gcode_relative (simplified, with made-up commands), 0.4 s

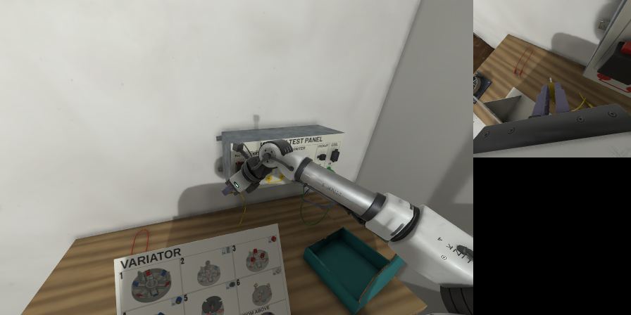R 699 -7 318, 40 53 -74, 80 -60 0, 12. Base. Camera 262 -6 633, 91 -6 -41, -7 -100 0

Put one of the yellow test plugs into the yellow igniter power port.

G91 G1 X1.3 Y-8.5 Z22.2 A-1.5 B1.3 C-6.7 S0.1
